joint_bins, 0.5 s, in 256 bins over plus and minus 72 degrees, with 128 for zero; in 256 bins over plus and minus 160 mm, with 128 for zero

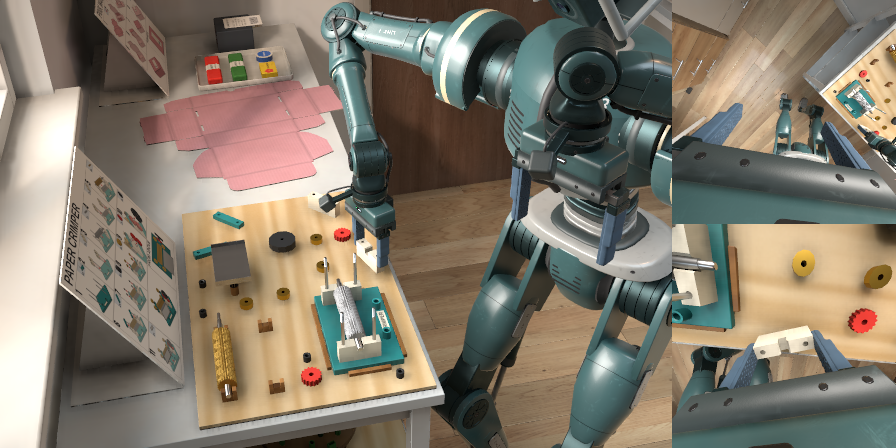R joints 19 87 -64 138 -128 64 69, 218 -318 52, 0 0 -100, -18 -98 0, 73. L joints 138 44 -107 96 -55 104 -129, 405 217 478, 0 0 -100, 0 -100 0, 110. Torso joints 415. Base. Camera 1103 657 1065, -51 -63 -58, -75 66 -4

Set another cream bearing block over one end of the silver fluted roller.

140 133 142 136 152 142 187 145 128 128 128 128 128 128 128 255 128 128 128 128
